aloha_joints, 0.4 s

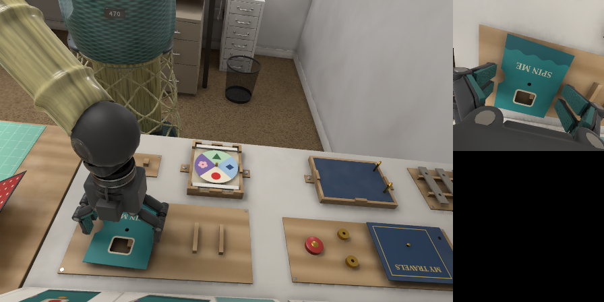R joints 118 7 40 81 -47 -56 64, 844 24 30, 1 0 -100, 28 96 0, 112. Torso joints 541. Camera 1161 79 540, -68 25 -69, 22 97 13
[2.060, 0.119, 0.695, 1.405, -0.826, -0.974, 1.111, 1.00, 0.541]

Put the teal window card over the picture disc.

[2.053, 0.114, 0.692, 1.403, -0.827, -0.967, 1.112, 1.00, 0.541]
